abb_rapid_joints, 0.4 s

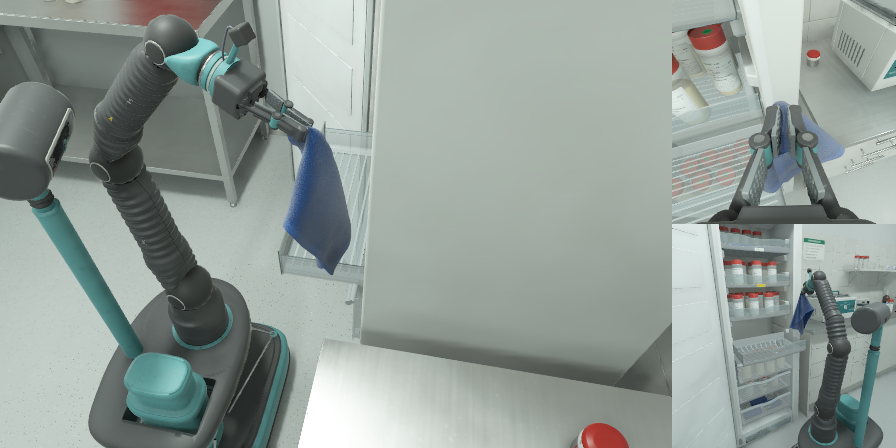R joints 105 -16 60 -2 67 1, -41 -366 1232, -26 -90 -36, -96 28 0, 7. Torso joints 140. Camera -623 -534 1659, 67 13 -73, 19 -98 0
MoveAbsJ [104.6,-15.8,59.7,-1.5,67.1,1.3], vmax, fine, tool0;
g_MoveTo 6.8;
Set_torso [139.9];

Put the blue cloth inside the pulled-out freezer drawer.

MoveAbsJ [83.8,-15.2,61.0,-24.0,68.8,18.4], vmax, fine, tool0;
g_MoveTo 6.6;
